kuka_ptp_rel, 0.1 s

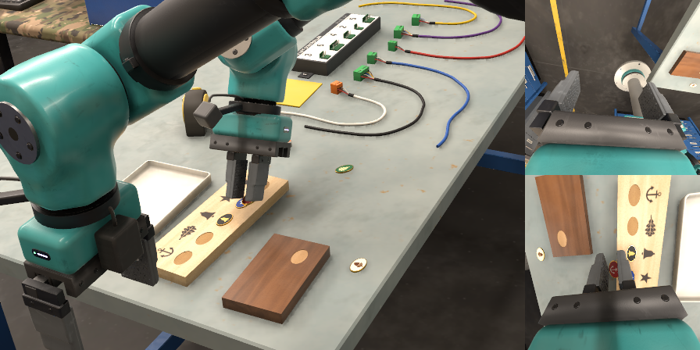R joints -19 60 70 14 51 94, 715 54 884, -7 50 -86, 99 12 -1, 17. L joints 6 30 92 -24 58 6, 629 419 1004, 0 0 -100, 0 -100 0, 94. Camera 198 801 1452, 47 -72 -52, -86 -50 -9

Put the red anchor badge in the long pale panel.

R: PTP_REL {A1 -1.48, A2 2.00, A3 -3.00, A4 -0.50, A5 -0.45, A6 3.67}
R: GRIP(14.2)
